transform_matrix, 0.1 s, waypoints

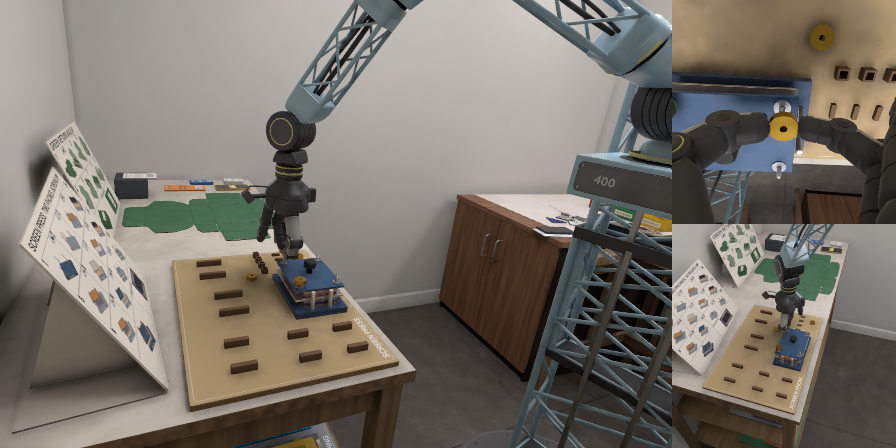R 581 -514 96, 0 0 -100, -22 -98 0, 22, tips 0 -24 158, 30 106 172, 0 21 160, -30 100 173. Camera 1022 241 472, -58 -75 -32, -81 58 9
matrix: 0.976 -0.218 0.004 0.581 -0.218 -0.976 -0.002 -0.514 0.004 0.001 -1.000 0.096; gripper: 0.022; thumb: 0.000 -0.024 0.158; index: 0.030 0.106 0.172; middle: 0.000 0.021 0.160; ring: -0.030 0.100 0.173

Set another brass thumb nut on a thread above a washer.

matrix: 0.978 -0.209 0.002 0.581 -0.209 -0.978 -0.004 -0.513 0.003 0.003 -1.000 0.094; gripper: 0.008; thumb: 0.000 -0.021 0.157; index: 0.030 0.111 0.168; middle: 0.000 0.017 0.158; ring: -0.030 0.101 0.173
